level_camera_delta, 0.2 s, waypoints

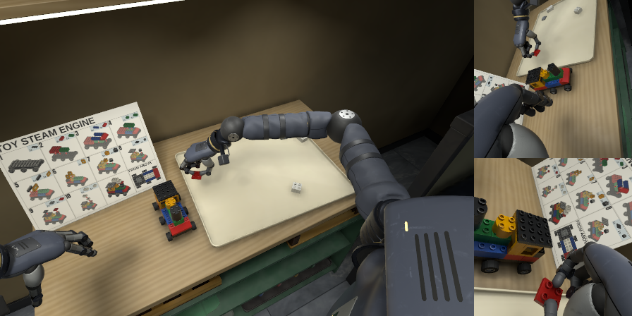R -118 713 635, -6 100 1, -100 -6 3, 7, tips 18 31 106, 18 62 108, 6 44 65, -10 41 58, -21 40 53. L -324 563 238, 0 100 0, -53 0 -85, 96, tips 15 12 123, 21 -106 124, 4 -106 125, -13 -107 122, -28 -104 102. Base. Camera 818, 1 71 71, 100 -2 0

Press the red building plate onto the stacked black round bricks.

R480484447499476500493t500503498i501495498m500500499r499501499l500500500 L500500500500500500500 B500500500
